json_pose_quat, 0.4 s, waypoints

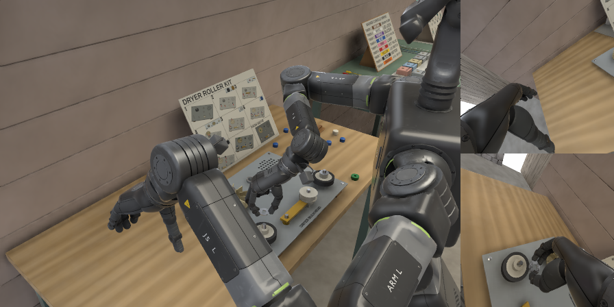R 326 26 106, 0 0 -100, 94 33 0, 22, tips 14 29 124, 24 65 125, 6 65 125, -10 43 56, -22 42 51. L 438 381 304, 0 0 -100, -97 25 0, 96, tips 15 12 123, 21 -106 124, 4 -106 125, -13 -107 122, -28 -104 102. Base. Camera 133 796 774, 30 -80 -52, -94 -35 -1
{"right": {"position": [0.326, 0.026, 0.106], "rotation": [0.001, -0.579, -0.815, -0.002], "gripper": 0.022, "thumb": [0.014, 0.029, 0.124], "index": [0.024, 0.065, 0.125], "middle": [0.006, 0.065, 0.125], "ring": [-0.010, 0.043, 0.056], "little": [-0.022, 0.042, 0.051]}, "left": {"position": [0.438, 0.381, 0.304], "rotation": [0.002, 0.613, -0.790, 0.001], "gripper": 0.096, "thumb": [0.015, 0.012, 0.123], "index": [0.021, -0.106, 0.124], "middle": [0.004, -0.106, 0.125], "ring": [-0.013, -0.107, 0.122], "little": [-0.028, -0.104, 0.102]}, "base": [0.000, 0.000, 0.000]}

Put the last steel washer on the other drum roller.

{"right": {"position": [0.320, 0.055, 0.098], "rotation": [0.001, -0.573, -0.820, 0.000], "gripper": 0.007, "thumb": [0.016, 0.044, 0.120], "index": [0.022, 0.059, 0.123], "middle": [0.006, 0.056, 0.122], "ring": [-0.011, 0.043, 0.056], "little": [-0.021, 0.042, 0.051]}, "left": {"position": [0.438, 0.380, 0.304]}}
